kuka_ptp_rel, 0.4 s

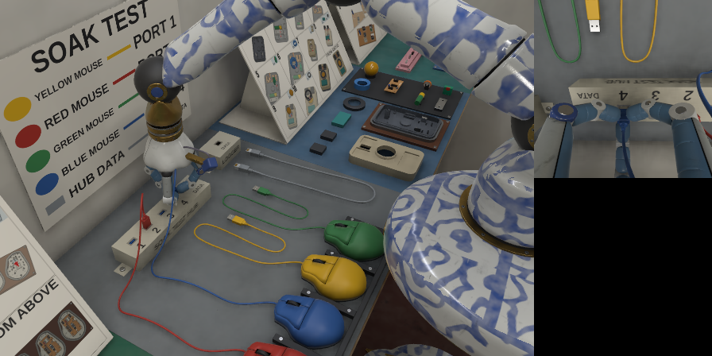R joints 10 64 36 75 -43 53 -23, 623 101 49, 4 -2 -100, 51 86 0, 9, tips 0 -12 131, 12 7 131, -10 6 130. Torso joints 585. Base. Camera 131 616 675, 37 -66 -65, -87 -49 0

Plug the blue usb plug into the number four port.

PTP_REL {A1 -0.35, A2 0.99, A3 -0.46, A4 -0.50, A5 -0.25, A6 -0.59, A7 0.07}
GRIP(0.0)
SET_thumb({thumb_x 0.0, thumb_y 1.0, thumb_z -0.9})
SET_index({index_x -1.4, index_y -0.5, index_z -1.6})
SET_middle({middle_x 1.2, middle_y -1.0, middle_z -1.1})
